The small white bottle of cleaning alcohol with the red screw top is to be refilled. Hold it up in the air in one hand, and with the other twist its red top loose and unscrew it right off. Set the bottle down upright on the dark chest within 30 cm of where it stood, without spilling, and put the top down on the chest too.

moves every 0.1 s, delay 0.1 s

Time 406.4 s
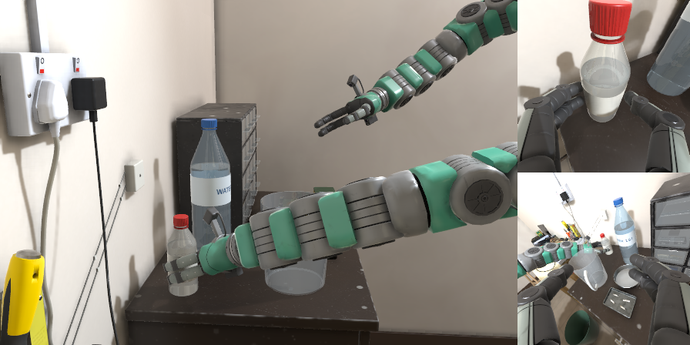C513 R540532518425534444454534582075t500449646i512542647m488542647e640469569 L464590453431545557564500577054t500537646i512465647m488465647e571539405

R484497456499511485500t500509500i500495500m500495500 Lt500495500i500500499m500506500
R484496457499511485500t500509500i500496500m500496500 Lt500500499i500499500m500506500
R485497459499510486500t500509500i500498500m500498500 Lt500495499i500504499m500504499
R487498465500510488500t500502499i500496499m500496499 Lt500484496i500513498m500512497
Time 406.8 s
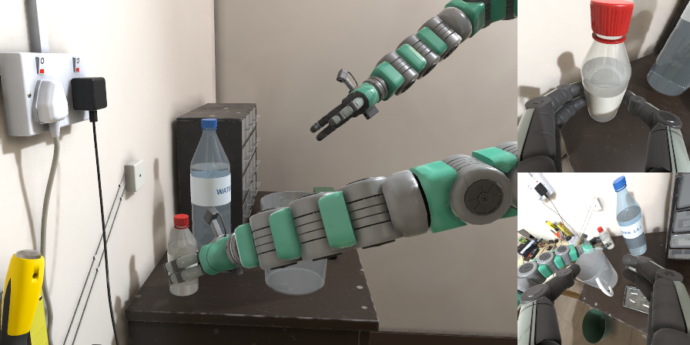C513 R533531499427551454476543587058t500460646i512534647m488534647e630457548 L464590453431545557564500577051t500535646i512466647m488469647e571539406

R489497469500509489500t500511498i500490498m500490498 Lt500473492i500521495m500519494
R490497472500508490500t500503500i500500499m500500499e482470436 Lt500470490i500522494m500521493
R491498474499507491500t500509499i500496500m500496500e486478438 Lt500470490i500523494m500522493
R492498475499507491500t500499501i500505501m500505501e489483438 Lt500471490
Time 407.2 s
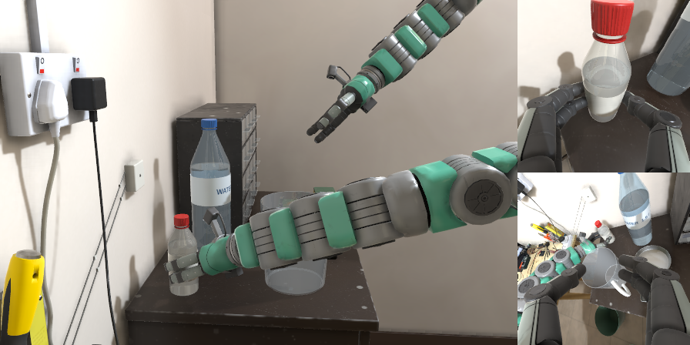C513 R528531486431562463494546589045t500467645i512529646m488529646e622444520 L464591453431545557564500577045t500532645i512469646m488471646e571539405

R492498475499507491500e491489436
R491498475499507491500e493495439 L500496500
R492499475499507491500e494501444 L500493500
R492499474499507490500e495505450 L501489499
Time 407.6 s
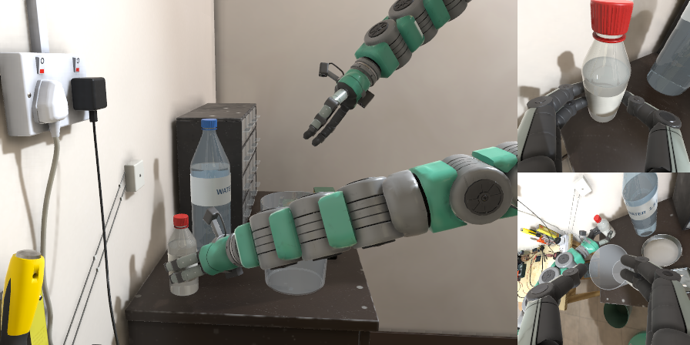C513 R525530476437571469510546588049t500467646i512532646m488532646e618442493 L464589453431545557564500577045t500532645i512469646m488471646e571538405

R490497470498509488500e493509453 L507482495499501501500
R490498468498510487500e490512459 L514473489498502501500
R491499469498510488500e488513470 L522475483497503502500
R491499471498509488500e485511483 L528483479496503502500
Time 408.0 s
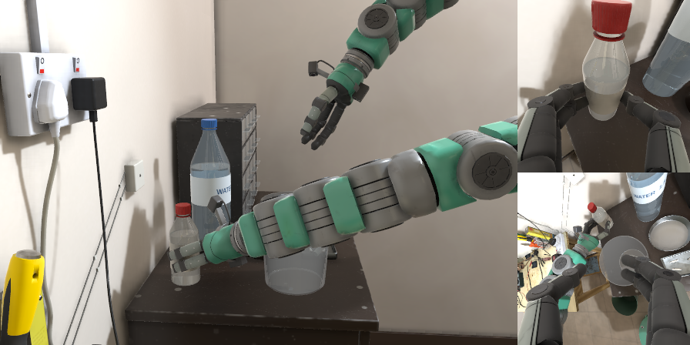C513 R521530463447581476529544585049t500466646i512533646m488533646e615447475 L468581450432545558565502576043t500531645i512469646m488472646e573522401

R491499471498509488500e479509492 L533487475496504503500
R491499469498510487500e473509498 L538485474496504503500
R490498469498510487500e469510501 L539486473496504503500
R490498472498510488500e466512504 L537487476496504502500
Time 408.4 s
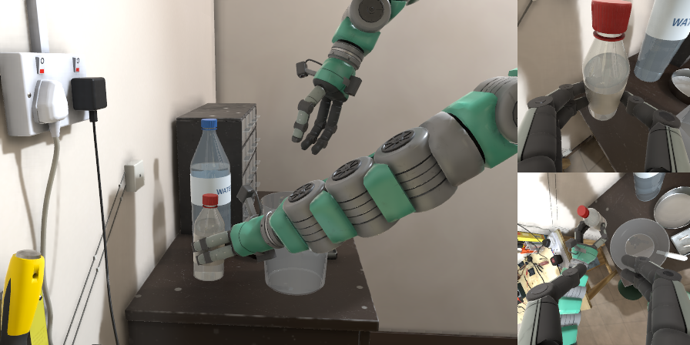C513 R518530450461590482549537579049t500466646i512533646m488533646e604451472 L482576439432545558568510573043t500531645i512469646m488472646e581504393

R491497473498509488500e465514503 L534487479496504502500
R491498474498508489500e465516500 L532488482497504502500
R491500477498508490500e466520496 L530487483497503502500
R492500478499508491500e469524493 L529490483497503501500
